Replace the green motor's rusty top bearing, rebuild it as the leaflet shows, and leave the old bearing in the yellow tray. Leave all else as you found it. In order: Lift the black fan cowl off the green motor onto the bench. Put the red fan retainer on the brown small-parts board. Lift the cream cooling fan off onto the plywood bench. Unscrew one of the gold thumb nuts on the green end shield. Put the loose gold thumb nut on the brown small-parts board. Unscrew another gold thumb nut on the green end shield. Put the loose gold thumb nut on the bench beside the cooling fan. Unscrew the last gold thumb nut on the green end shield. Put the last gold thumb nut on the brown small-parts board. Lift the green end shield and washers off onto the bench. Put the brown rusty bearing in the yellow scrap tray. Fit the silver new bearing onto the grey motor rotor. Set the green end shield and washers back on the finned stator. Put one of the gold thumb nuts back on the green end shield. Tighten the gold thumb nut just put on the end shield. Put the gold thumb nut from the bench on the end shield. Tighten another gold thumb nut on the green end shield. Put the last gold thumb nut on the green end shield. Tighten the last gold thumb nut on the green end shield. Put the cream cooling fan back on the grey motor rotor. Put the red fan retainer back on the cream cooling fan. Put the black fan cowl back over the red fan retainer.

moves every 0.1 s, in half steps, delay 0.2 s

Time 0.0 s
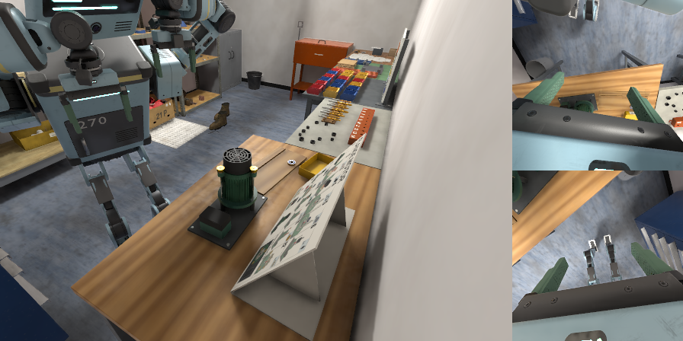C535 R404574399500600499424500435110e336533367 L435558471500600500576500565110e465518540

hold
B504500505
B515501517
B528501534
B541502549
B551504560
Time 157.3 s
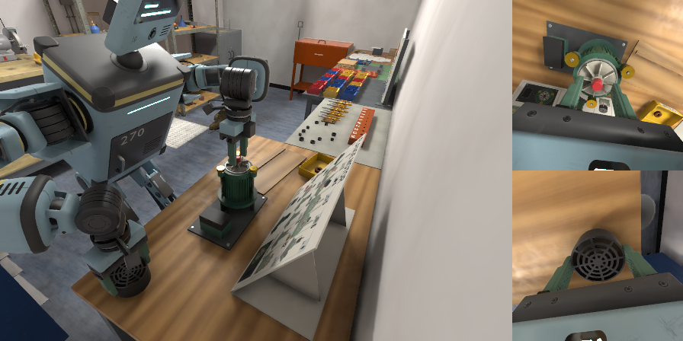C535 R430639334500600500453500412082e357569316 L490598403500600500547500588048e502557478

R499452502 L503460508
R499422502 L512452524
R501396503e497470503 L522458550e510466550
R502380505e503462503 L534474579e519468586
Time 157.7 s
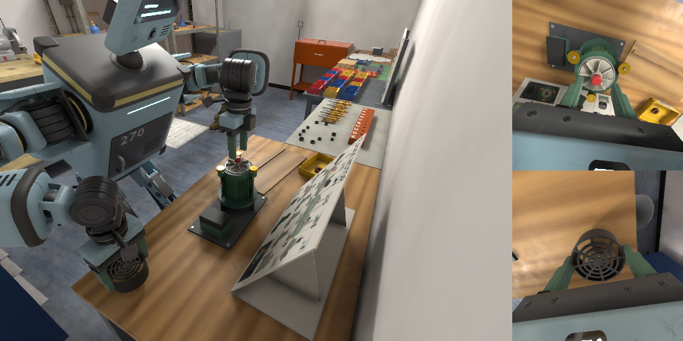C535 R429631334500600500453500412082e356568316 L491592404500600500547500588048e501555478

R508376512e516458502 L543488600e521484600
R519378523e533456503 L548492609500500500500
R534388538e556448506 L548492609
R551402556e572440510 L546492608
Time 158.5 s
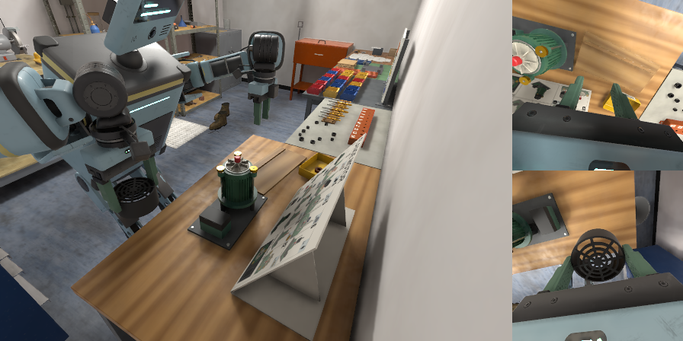C535 R443586349500600500453500412082e371548319 L509585445500600499547501588048e506551517

R585498594e605472545 L516498539
R585500594e601476553 L508498516
R585502594e598480560
R586502596503500499500e596482570
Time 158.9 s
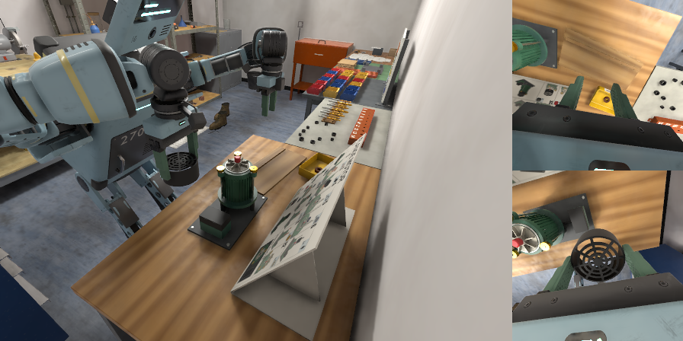C535 R461583369499600499453499412082e395539328 L514584458500600500548500588048e504551532

R584502595
R585500594
R573510580
R553530559
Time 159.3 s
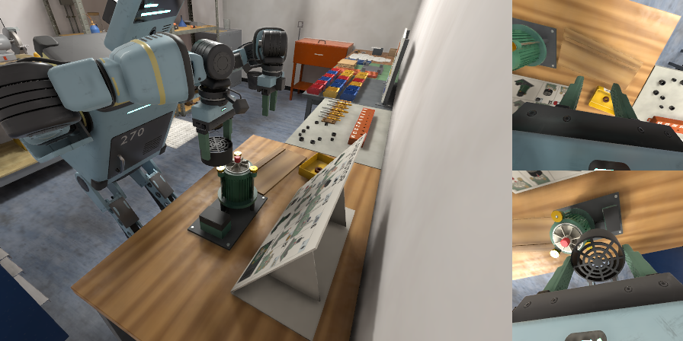C535 R480583390499600500453500412082e416536343 L514584458500600500547500588048e503550532

R532540533
R513540510
R503528499e503506499
R499514497
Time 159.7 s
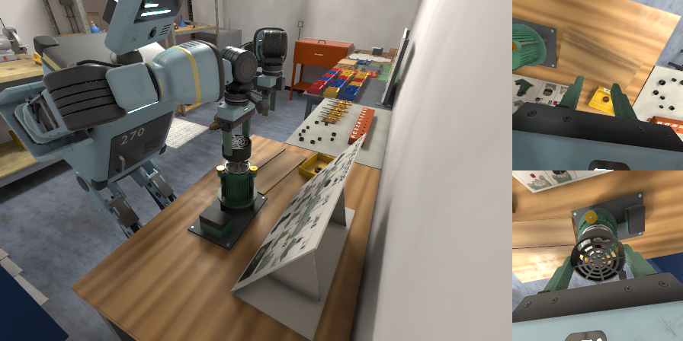C535 R490589402499600500453500412082e429539355 L514584458500600500547500588048e503550532

R500502500
hold
hold
hold
hold
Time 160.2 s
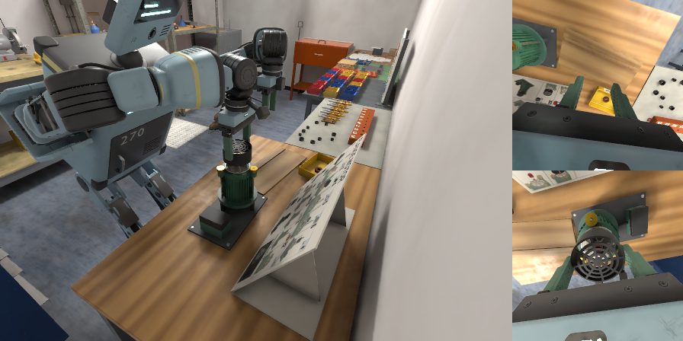C535 R490592401500600500453500412082e429540355 L514584458500600500547500588048e504551532

R497500501
hold
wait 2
R501506498
R503514497
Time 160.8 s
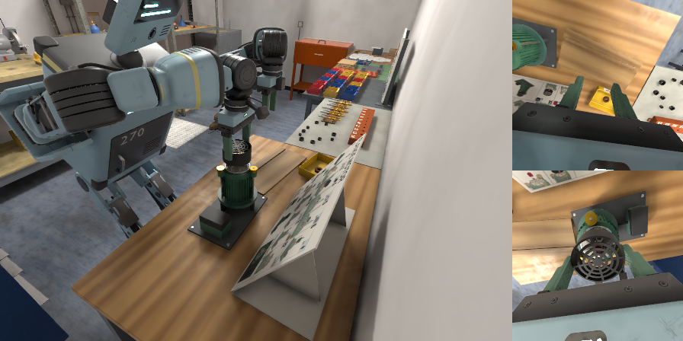C535 R490592402500600500453500412082e429540355 L514584458500600500547500588048e503551532

R503522497
R500526500
R500526500
R500524500
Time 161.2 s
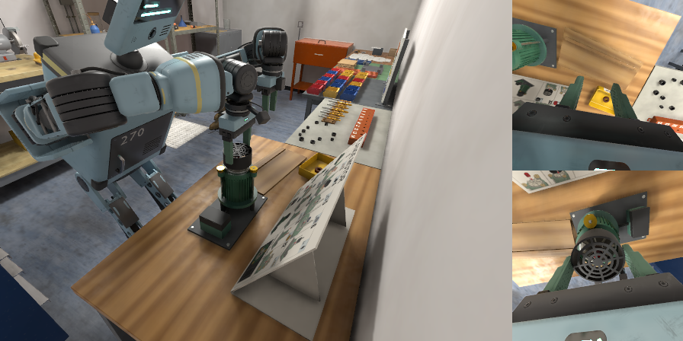C535 R490596401500600500453500412082e429541355 L514584458500600500547500588048e503551532

R500522500
R500522500
R500524500
hold
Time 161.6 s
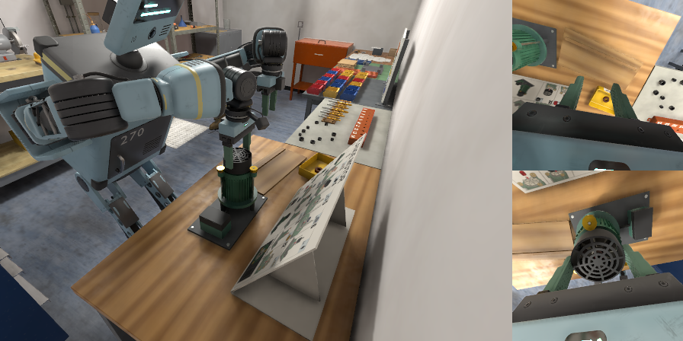C535 R490599401500600500453500412082e430543354 L514584458500600500547500588048e503551532

hold
R500530500
R500534500
R500540500
R500544500
hold
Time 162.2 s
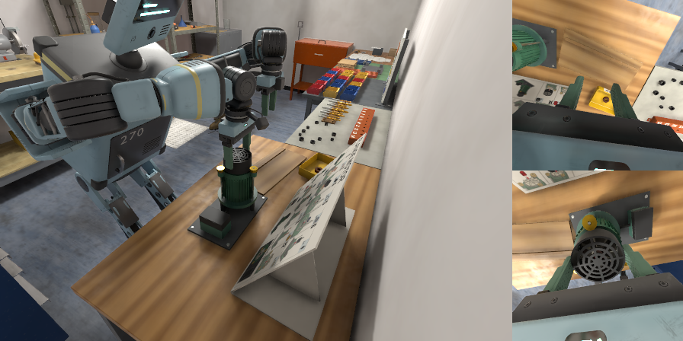C535 R490599401501600500453500412082e430543354 L514584458500600500547500588048e504551532

hold
R501528498
R500514500
R500506500
R500500500
R500498500
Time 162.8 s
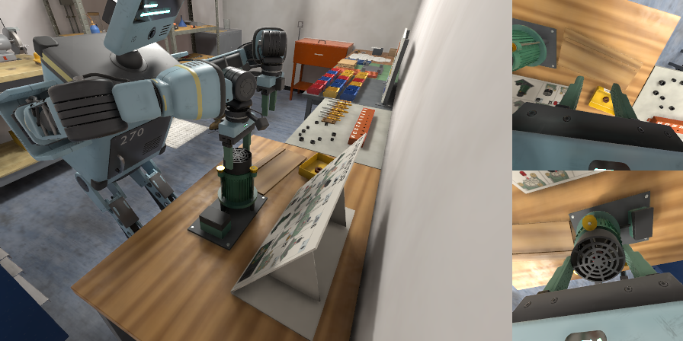C535 R490599401501600500453500412082e430543354 L514584458500600500547500588048e504551532

hold
hold
R500498500499500502521
hold
hold
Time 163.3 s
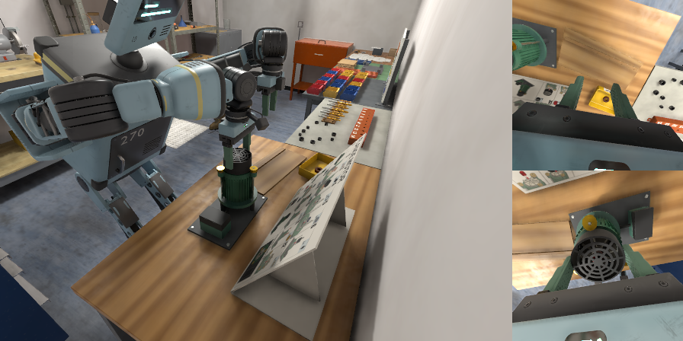C535 R490599401500600500453500412084e430543354 L514584458500600500547500588048e504551532

hold
R500492500
R500474500
R494454493e487476499
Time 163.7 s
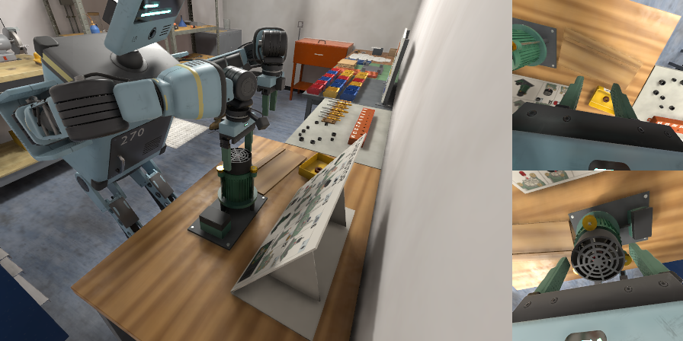C535 R490599401500600500453500412103e430543354 L514584458500600500547500588048e503551532

R484442480e476468490
R467448454e458474465
R444472425e438490435
R429488406e421500420
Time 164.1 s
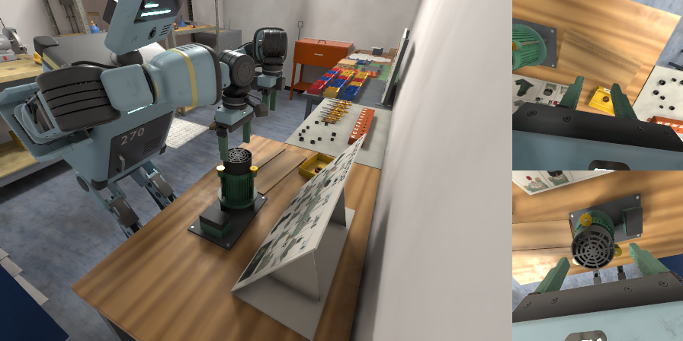C535 R488589398500600500453500412103e427539354 L514584458500600500547500588048e504550532

R427492400e413504423
R435492410e420506437
R450494434e439508455
R469496459e461508473
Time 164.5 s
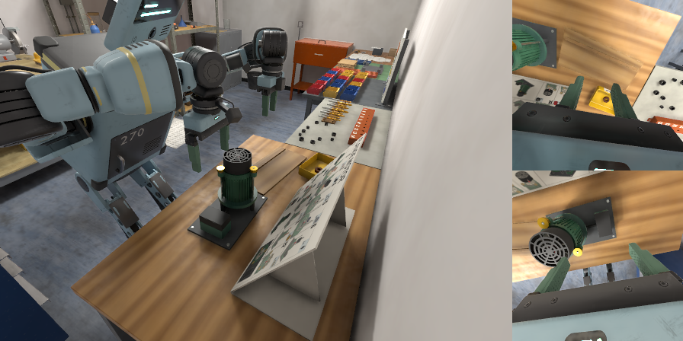C535 R473585378500600500453500412103e411538338 L514584458500600500547500588048e504551532

Re484502491
R499500497
R500500500500500500500
hold
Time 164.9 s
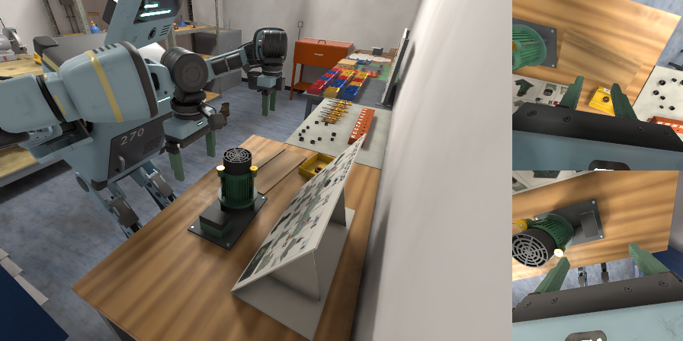C535 R467585371500600500453500412103e402539332 L514584458500600500547500588048e503551532

hold
hold
hold
hold
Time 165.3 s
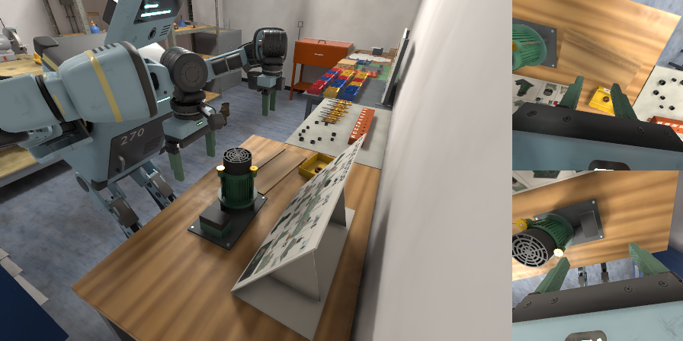C535 R467585371500600500453500412103e402539332 L514584458500600500547500588048e503551532

hold
hold
hold
hold
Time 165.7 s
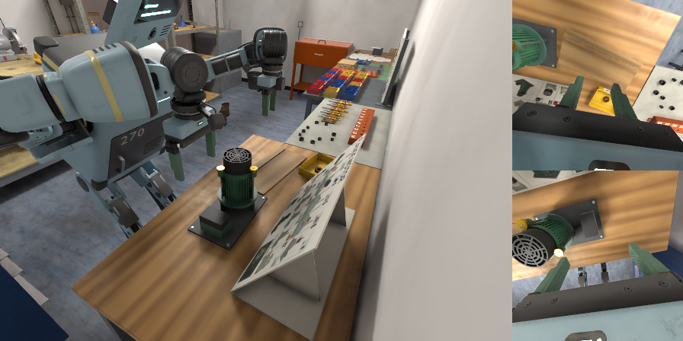C535 R467585371500600500453500412103e402539332 L514584458500600500547500588048e504551532

hold
hold
hold
hold
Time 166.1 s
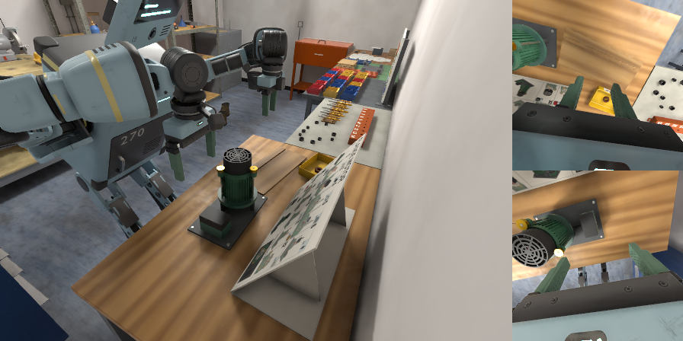C535 R467585371500600500453500412103e402539332 L514584458500600500547500588048e504551532

done
